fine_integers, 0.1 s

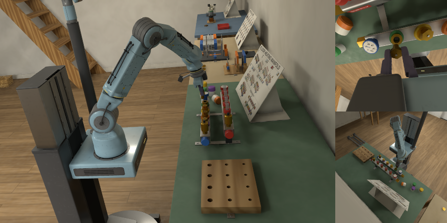R 480 286 968, 20 0 -98, -1 -100 -1, 21. Base. Camera 536 -1172 1591, -15 89 -44, 99 11 -11
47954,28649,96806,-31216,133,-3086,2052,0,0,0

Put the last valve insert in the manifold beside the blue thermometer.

48585,28395,96476,-31210,133,-3092,0,-1,17,0
